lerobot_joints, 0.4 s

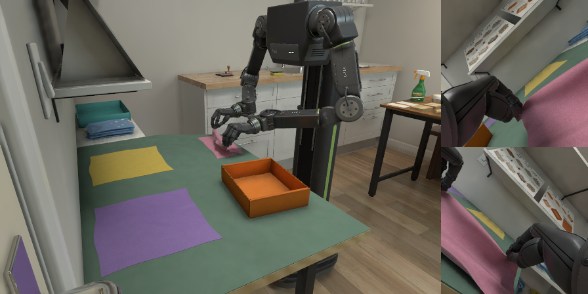R joints -3 35 -59 110 -68 -58 96, 401 -104 54, 65 2 -76, 76 2 65, 0, tips 12 34 104, 18 38 104, 5 42 105, -11 38 102, -23 40 92. L joints -5 26 -46 105 -66 -48 89, 448 106 54, 65 0 -76, -76 -1 -65, 0, tips 12 -33 104, 18 -39 105, 5 -41 105, -11 -38 103, -23 -40 91. Torso joints 800. Base. Camera 876 1014 435, -38 -85 -37, -91 41 -1
{"right_j1.pos": -2.9, "right_j2.pos": 34.6, "right_j3.pos": -59.2, "right_j4.pos": 110.0, "right_j5.pos": -67.6, "right_j6.pos": -58.0, "right_j7.pos": 95.9, "right_grip.pos": 0, "right_thumb_x.pos": 11.8, "right_thumb_y.pos": 34.1, "right_thumb_z.pos": 103.9, "right_index_x.pos": 18.1, "right_index_y.pos": 38.5, "right_index_z.pos": 104.3, "right_middle_x.pos": 5.5, "right_middle_y.pos": 41.5, "right_middle_z.pos": 105.4, "right_ring_x.pos": -10.7, "right_ring_y.pos": 38.1, "right_ring_z.pos": 102.2, "right_little_x.pos": -23.1, "right_little_y.pos": 40.0, "right_little_z.pos": 91.5, "left_j1.pos": -5.4, "left_j2.pos": 25.6, "left_j3.pos": -45.9, "left_j4.pos": 104.7, "left_j5.pos": -66.3, "left_j6.pos": -47.7, "left_j7.pos": 89.0, "left_grip.pos": 0, "left_thumb_x.pos": 12.1, "left_thumb_y.pos": -32.9, "left_thumb_z.pos": 103.9, "left_index_x.pos": 17.8, "left_index_y.pos": -39.2, "left_index_z.pos": 104.5, "left_middle_x.pos": 4.9, "left_middle_y.pos": -41.2, "left_middle_z.pos": 104.5, "left_ring_x.pos": -10.7, "left_ring_y.pos": -37.9, "left_ring_z.pos": 102.5, "left_little_x.pos": -23.1, "left_little_y.pos": -40.0, "left_little_z.pos": 91.3, "t1.pos": 799.8, "forward.pos": 0.0, "left.pos": 0.0, "turn_left.pos": 0.0}

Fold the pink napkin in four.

{"right_j1.pos": 0.3, "right_j2.pos": 34.7, "right_j3.pos": -57.0, "right_j4.pos": 113.4, "right_j5.pos": -54.6, "right_j6.pos": -57.8, "right_j7.pos": 85.9, "right_grip.pos": 0, "right_thumb_x.pos": 17.3, "right_thumb_y.pos": 63.8, "right_thumb_z.pos": 87.1, "right_index_x.pos": 15.0, "right_index_y.pos": 22.7, "right_index_z.pos": 96.4, "right_middle_x.pos": 4.1, "right_middle_y.pos": 31.5, "right_middle_z.pos": 99.9, "right_ring_x.pos": -10.6, "right_ring_y.pos": 38.5, "right_ring_z.pos": 102.2, "right_little_x.pos": -23.1, "right_little_y.pos": 40.0, "right_little_z.pos": 91.5, "left_j1.pos": -3.0, "left_j2.pos": 25.8, "left_j3.pos": -45.0, "left_j4.pos": 107.8, "left_j5.pos": -54.2, "left_j6.pos": -49.4, "left_j7.pos": 78.7, "left_grip.pos": 0, "left_thumb_x.pos": 17.3, "left_thumb_y.pos": -62.8, "left_thumb_z.pos": 87.5, "left_index_x.pos": 15.1, "left_index_y.pos": -21.6, "left_index_z.pos": 94.7, "left_middle_x.pos": 4.3, "left_middle_y.pos": -33.4, "left_middle_z.pos": 100.2, "left_ring_x.pos": -10.7, "left_ring_y.pos": -37.8, "left_ring_z.pos": 102.5, "left_little_x.pos": -23.2, "left_little_y.pos": -40.0, "left_little_z.pos": 91.3, "t1.pos": 799.6, "forward.pos": 0.0, "left.pos": 0.1, "turn_left.pos": 0.0}
